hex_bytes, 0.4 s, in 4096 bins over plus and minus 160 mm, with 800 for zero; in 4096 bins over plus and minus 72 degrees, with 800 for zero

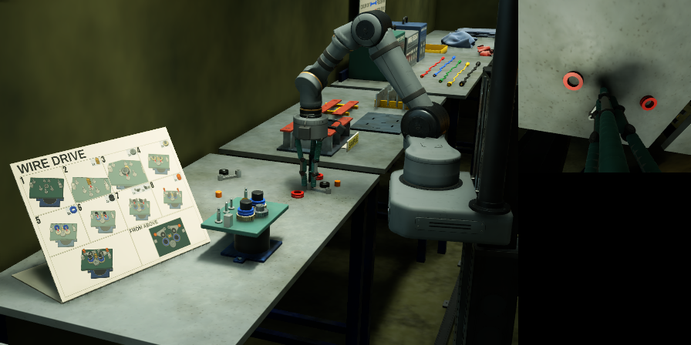R 153 673 2016, 1 100 0, -65 1 76, 16. Base. Camera 699, 0 31 95, 100 -1 0

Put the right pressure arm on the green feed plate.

9B67375AB7FA8037A2EE4800800800
